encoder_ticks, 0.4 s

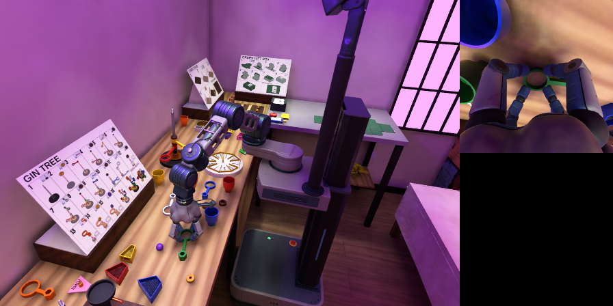R joints 10 -81 54 69 0 56 3, 386 437 17, 0 0 -100, 38 92 0, 44, tips 0 -31 156, 32 0 156, 0 32 157, -32 0 156. Torso joints 592. Base. Camera 90 1104 802, 18 -84 -51, -97 -24 4
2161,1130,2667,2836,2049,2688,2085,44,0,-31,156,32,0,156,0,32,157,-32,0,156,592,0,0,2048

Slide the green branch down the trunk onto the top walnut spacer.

2182,1115,2589,2864,2050,2739,2099,29,0,-10,146,-2,0,139,0,-2,138,2,0,139,592,0,0,2048
